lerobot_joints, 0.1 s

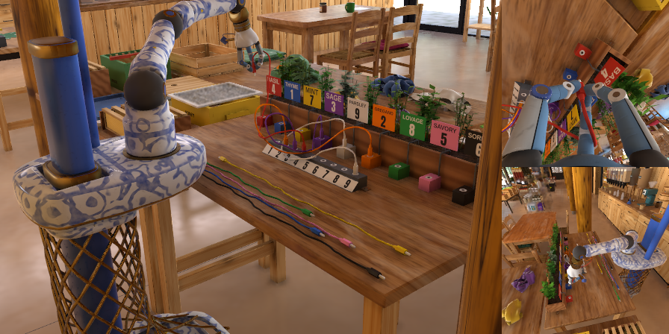R joints -56 66 -74 48 59 78 9, 645 326 1061, 28 -1 -96, 96 2 28, 4, tips 0 -17 145, 3 3 144, -7 5 144. Torso joints 576. Base. Camera -537 -1369 1505, 52 77 -38, 82 -57 -4
{"j1.pos": -56.0, "j2.pos": 66.4, "j3.pos": -73.7, "j4.pos": 48.4, "j5.pos": 58.8, "j6.pos": 78.4, "j7.pos": 9.4, "grip.pos": 3, "thumb_x.pos": 0.0, "thumb_y.pos": -16.7, "thumb_z.pos": 144.9, "index_x.pos": 3.1, "index_y.pos": 3.2, "index_z.pos": 144.0, "middle_x.pos": -7.2, "middle_y.pos": 5.5, "middle_z.pos": 144.4, "t1.pos": 576.3, "forward.pos": 0.0, "left.pos": 0.0, "turn_left.pos": 0.0}

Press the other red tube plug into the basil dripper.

{"j1.pos": -55.9, "j2.pos": 68.0, "j3.pos": -72.5, "j4.pos": 49.2, "j5.pos": 59.1, "j6.pos": 76.1, "j7.pos": 9.2, "grip.pos": 14, "thumb_x.pos": 0.0, "thumb_y.pos": 5.5, "thumb_z.pos": 131.8, "index_x.pos": -21.9, "index_y.pos": -12.7, "index_z.pos": 121.0, "middle_x.pos": 19.0, "middle_y.pos": -11.4, "middle_z.pos": 122.3, "t1.pos": 576.3, "forward.pos": 0.0, "left.pos": 0.0, "turn_left.pos": 0.0}
